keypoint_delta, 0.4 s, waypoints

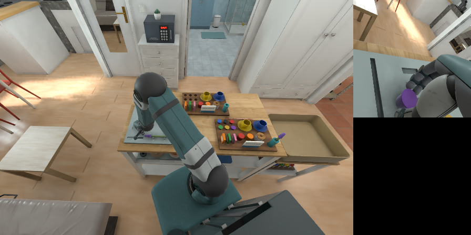R -256 803 489, -3 100 3, -67 -4 74, 38, tips 15 20 124, 21 73 125, 4 73 126. Base. Head -24 53. Camera 1644, 0 80 61, 100 0 0

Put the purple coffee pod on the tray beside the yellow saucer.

R500500500492499509508500491t500505500i500495500m500493500 E499500
